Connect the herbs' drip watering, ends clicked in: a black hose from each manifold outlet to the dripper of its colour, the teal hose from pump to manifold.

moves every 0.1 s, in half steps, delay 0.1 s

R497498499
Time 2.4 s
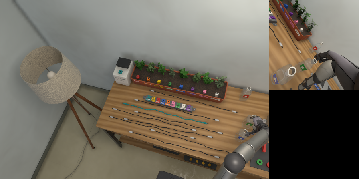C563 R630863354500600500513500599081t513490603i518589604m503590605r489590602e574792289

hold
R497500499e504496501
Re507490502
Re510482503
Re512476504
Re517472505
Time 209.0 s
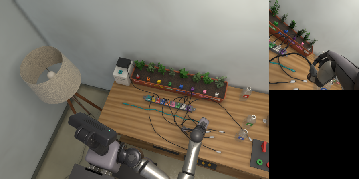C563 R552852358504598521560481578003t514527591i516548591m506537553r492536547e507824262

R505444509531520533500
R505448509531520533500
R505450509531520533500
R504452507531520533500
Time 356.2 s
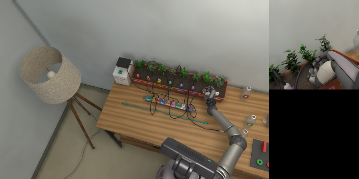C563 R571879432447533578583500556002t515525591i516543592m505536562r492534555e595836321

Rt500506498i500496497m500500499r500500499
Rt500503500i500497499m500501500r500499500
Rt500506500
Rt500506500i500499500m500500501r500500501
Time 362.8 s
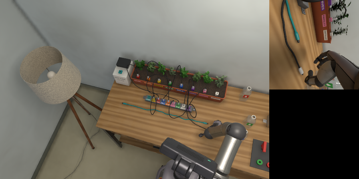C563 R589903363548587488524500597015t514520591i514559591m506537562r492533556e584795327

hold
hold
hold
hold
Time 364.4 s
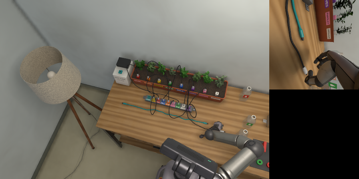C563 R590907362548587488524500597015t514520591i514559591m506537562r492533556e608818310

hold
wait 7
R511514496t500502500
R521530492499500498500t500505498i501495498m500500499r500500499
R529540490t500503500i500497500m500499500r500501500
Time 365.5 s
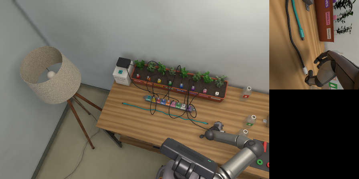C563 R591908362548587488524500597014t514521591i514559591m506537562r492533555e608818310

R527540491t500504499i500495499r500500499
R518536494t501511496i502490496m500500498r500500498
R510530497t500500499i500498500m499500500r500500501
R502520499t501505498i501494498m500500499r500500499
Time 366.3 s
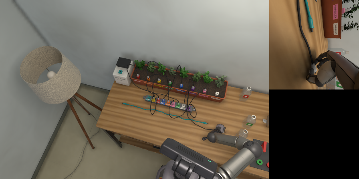C563 R595917361549586488524500597007t514525590i515553590m505536562r492534555e608823310

Ri499505502
R500500500t500504500i500497501
R500498500
Ri500495500
Ri500495500
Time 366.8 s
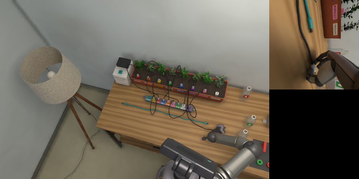C563 R595916361549586488524500597006t514526590i515554592m505537563r492534556e608823310

R497482499501500502500t500501500i500495500
R498454501502500503500t500497500i500499500e516476479
R501430509509504511500t501503498i501495497m500500498r500500499e527464463
R502422520516508523500t501507496i501493495m500500497r500500497
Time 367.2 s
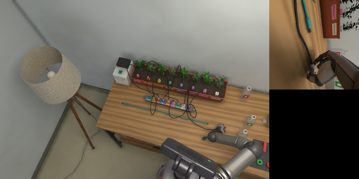C563 R595914361548587488524500597004t514527591i515550592m505537563r492534556e609821309

R504426526521512532500t501506497i501495497
R505432532527514537500t501507498i501494498m500500497
R505436532528514539500m500500497r500500498
R506438534528514539500r500500498
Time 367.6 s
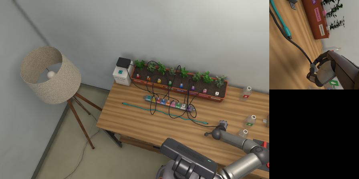C563 R596902365534594496530494595002t515528589i515549591m506537559r492534553e614815300

R505440532526514540500t500507497i501493497m500500497r500500498
R503440533526514540500
R504442535528514539500m500500497r500500498
R505444536528514539500e515506454
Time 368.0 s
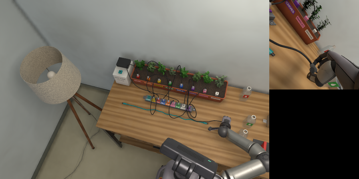C563 R596892371511599509540487591002t514528590i515549592m506537556r492534551e617813291

R505446536529514541500
R505448536529514541500m500501499r500501498
R506448538528514539500
R506450541528514539500
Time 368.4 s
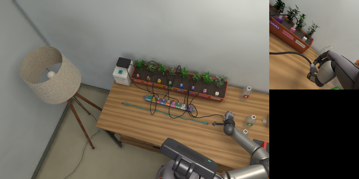C563 R597883377490596525550483585002t514529590i515549592m506537554r492534549e619814285

R504452542528514539500
R505454544528514539500t502506497m500500499r500501499
R503456545528514539500
R504458546528514539500
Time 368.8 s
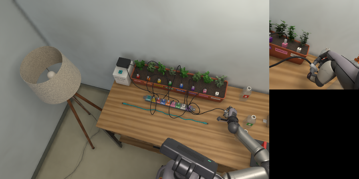C563 R597875385472587541561483577002t514529590i515549592m506538553r492535548e620815283

R504462546528514539500
R503466547527514542500
R504472546527514542500
R505478548529514541500
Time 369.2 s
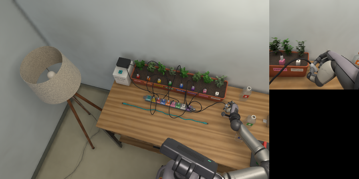C563 R598868393458571557570486570002t515528590i515549592m506538552r492536547e620818284

R506490550528514539500
R507504551528514539500
R505522555527514537500
R505540560526512536500e467606534
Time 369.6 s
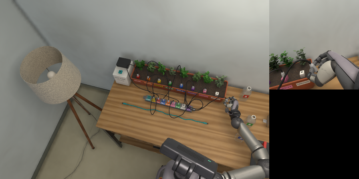C563 R599865402449550570578493562002t515528590i515549592m506538552r492536547e618826287

R503552559520510530500t501507497i502492495e458606539
R499558554t501509496i502491494e455590538
R496548540t501508497i502492495r500501500e462562534
R493530523t501506498i501493496e476534522
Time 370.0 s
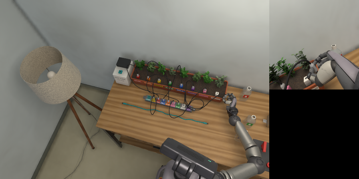C563 R600872412446532578582499557002t514528590i516548592m506538552r492536547e613842293

R494514510e487516510
R497504502500502500500e496506505
Re500502500
hold
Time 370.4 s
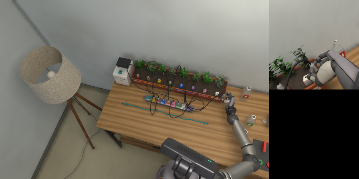C563 R599877415446531578582500557002t514528590i516548592m506538552r492537547e609846296

hold
hold
R496498500501500502500
R485500514506500506500
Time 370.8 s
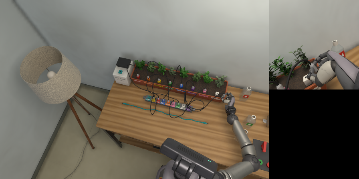C563 R599877415446530579583500556002t514528590i516548592m506538552r492537547e609846296

R472504528512500512500
R461508540515500517500
R458512543516500519500
R464514538514500515500
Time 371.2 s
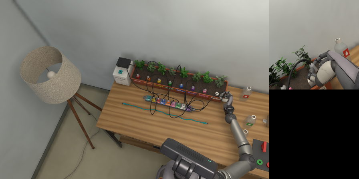C563 R596877419445524580582502557002t514528590i516548592m506538552r492537547e605852299

R472518528510500513500
R481516516
R490510506503500505500
hold
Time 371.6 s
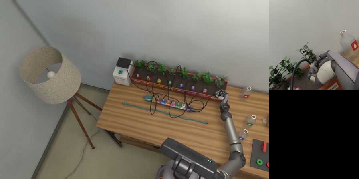C563 R591879425443514581582504557002t514528590i516548592m506538552r492537547e595861303

hold
hold
hold
hold
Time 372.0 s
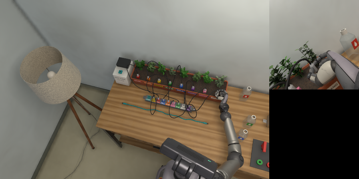C563 R591880425443513581582505557002t514528590i516548592m506538552r492537547e594862303

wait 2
R496498500
R497500502496500500500
R497504502493500500500
R501508502
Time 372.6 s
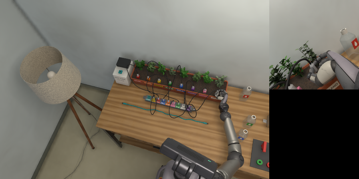C563 R590880425443514581582506557002t514528590i516548592m506538552r492537547e594862303

R500512500496500500500
R497512499
R497510499
R497510499
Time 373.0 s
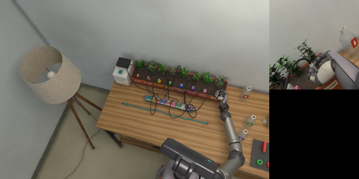C563 R591882425443515581582507557002t515528590i516548592m506538552r492537547e595860304

R497510499t502508497i502492495
Rt502510496i502490494
Rt502511495i502489493
Rt501513494i501487492
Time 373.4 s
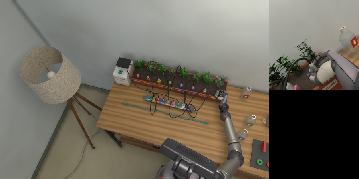C563 R591883425443515581582507557002t516529590i517548591m506538552r492537547e594861304

Rt501514493i502486491
Rt501514493i503485490
hold
R495506499496500498500t502521487i505480483m500500501
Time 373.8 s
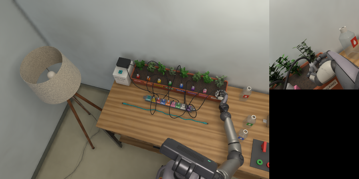C563 R591883425443515581582507557001t516529590i516549592m506538552r492537547e594861304

R493510497492500495500t503525482i506476478
R494516494488500491500t503526482
R495520491485498490500i506475477
R497524490484498489500m500500499
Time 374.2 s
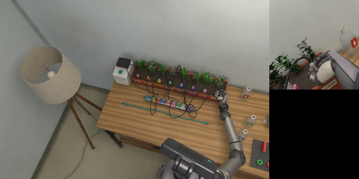C563 R591883426443520580582506557000t516530590i516549592m506538553r492537547e596859305

R496528489485498490500i507474476
R497532490487500494500
R495534491t503524481i506474477
R495538491
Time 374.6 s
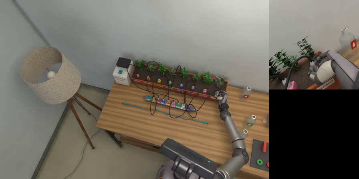C563 R590885425444528578582506557000t517532589i516550592m506538552r492537547e600853306

R494536490
R494538490
hold
hold
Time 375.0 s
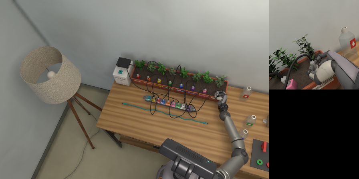C563 R590886425444528578582506556000t520533588i516551592m506538552r492537547e599853306

hold
R495520496t499518488i504477484
R496508498t499506497i501490496
R497500499t500499500i500500501
R498492497t500498500i500502500
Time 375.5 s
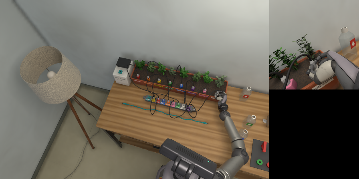C563 R590886425444529578582506556000t520533588i516552593m506538552r492537547e599853307

R509482483t500497500i500503499
R523468465t500496500i500503499
R537450445t497490502i499506498m500499504r500498504
R542436433t496491503i499504499m500499505r500497505
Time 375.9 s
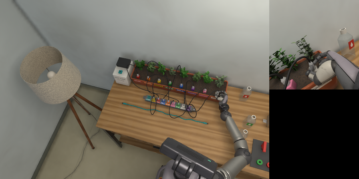C563 R592884423444530578582507556004t520529588i516555593m506538552r492537547e603849304

R536422427t495494501i499502499m500500505r500498505
R523416421t496497500i499500500m500500505r500499505
R503420412m500500505
R488426405
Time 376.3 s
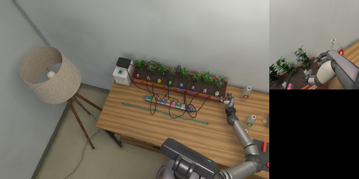C563 R598873411444529578582507556014t515521590i515559591m506537558r492534553e613840293

R476434400r500500501
R470438402r500500501
R465440402
R464442405
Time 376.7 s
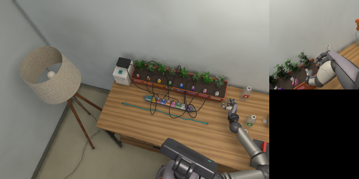C563 R595861395445529578583507556015t514520590i514559592m506537562r492534555e619830279

R468448414
R474458429
R482472455
hold
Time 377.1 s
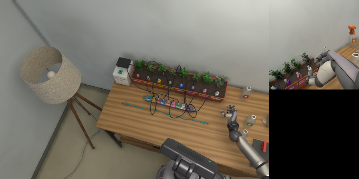C563 R590853381445529578583507556015t514520590i514559592m506537562r492534556e621824266

hold
hold
hold
hold
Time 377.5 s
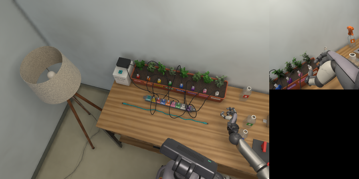C563 R589851378444529578582507556015t514520590i514559592m506537562r492534556e621823263

hold
R499500503
hold
hold
hold
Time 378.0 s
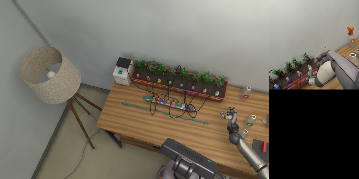C563 R590851378444529578582507556015t514520590i514559592m506537562r492534556e621823263

hold
B500503501
B501510505
B501520510
B501530515
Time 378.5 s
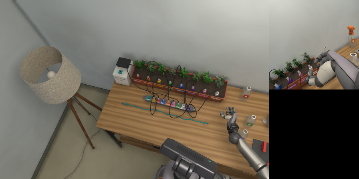C563 R588851379444529577582508557015t514520590i514559592m506537562r492534556e619823264

B502540519
B502549524
B502556527
B502561530
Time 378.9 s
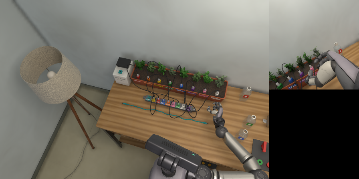C563 R566851389439529574579507561015t514520590i514559592m506537562r492534556e604823277

B503564532
B503567534
B502568534
B502567533
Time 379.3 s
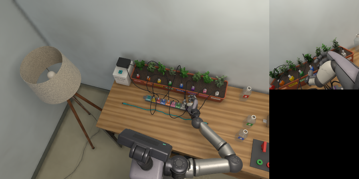C563 R528851404433529568572507569015t514520590i514559592m506537562r492534556e576823295

B502563531
B502559529
B502553526
B502545523
